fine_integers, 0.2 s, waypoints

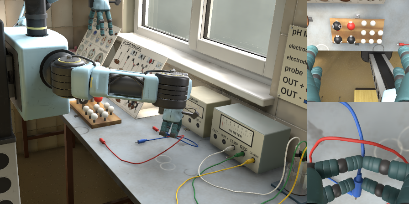R 466 -173 53, -3 3 -100, -74 -67 0, 0, tips 19 1 107, 19 12 105, -19 11 108, -19 -11 108. L 381 265 377, 0 0 -100, 0 -100 0, 112, tips 19 66 131, 19 -66 131, -19 -66 131, -19 66 131. Base. Camera -249 -1173 663, 50 79 -36, 85 -52 5
46577,-17289,5332,-28526,12719,675,0,1857,78,10658,1857,1162,10494,-1857,1136,10834,-1857,-1102,10817,38104,26519,37704,-31415,7,28,11170,1857,6610,13105,1857,-6606,13105,-1857,-6606,13105,-1857,6612,13102,0,0,0

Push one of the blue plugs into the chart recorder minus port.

47868,-15352,5332,-25355,17867,906,0,1857,1230,9509,1857,-511,9058,-1857,-1143,8655,-1857,1073,8636,38074,26493,37677,-31407,3,42,11170,1856,6610,13104,1857,-6606,13105,-1857,-6606,13105,-1857,6614,13102,-6,2,0
